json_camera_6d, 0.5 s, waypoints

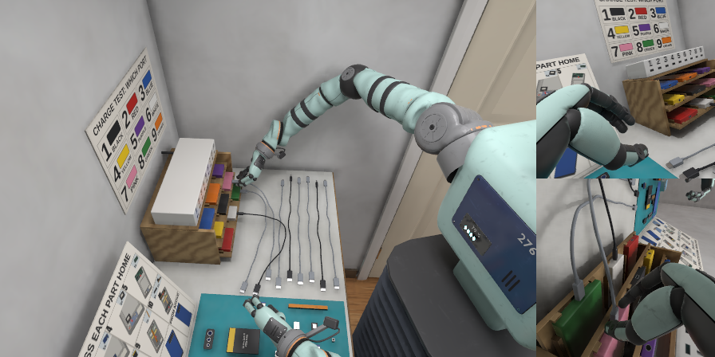R -95 6 1094, -76 42 49, -5 71 -70, 11, tips 12 23 105, 13 56 105, 5 37 62. L -11 283 752, -17 -1 99, 84 52 15, 26, tips 13 -20 104, 18 -58 105, 4 -58 105. Base. Camera 875, 0 -70 -71
{"right": {"position": [-0.095, 0.006, 1.094], "rotation": [0.647, 0.559, 0.519, -0.054, 0.712, -0.700], "gripper": 0.011, "thumb": [0.012, 0.023, 0.105], "index": [0.013, 0.056, 0.105], "middle": [0.005, 0.037, 0.062]}, "left": {"position": [-0.011, 0.283, 0.752], "rotation": [0.512, -0.855, 0.078, 0.842, 0.518, 0.148], "gripper": 0.026, "thumb": [0.013, -0.020, 0.104], "index": [0.018, -0.058, 0.105], "middle": [0.004, -0.058, 0.105]}, "base": [0.000, 0.000, 0.000]}

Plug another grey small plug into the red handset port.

{"right": {"position": [-0.066, -0.009, 1.077], "rotation": [0.636, 0.602, 0.483, -0.141, 0.706, -0.694], "gripper": 0.010, "thumb": [0.012, 0.023, 0.105], "index": [0.012, 0.056, 0.105], "middle": [0.005, 0.037, 0.062]}, "left": {"position": [-0.011, 0.283, 0.751], "rotation": [0.513, -0.855, 0.078, 0.842, 0.518, 0.148], "gripper": 0.026, "thumb": [0.013, -0.020, 0.104], "index": [0.018, -0.059, 0.105], "middle": [0.004, -0.058, 0.105]}, "base": [0.000, 0.000, 0.000]}
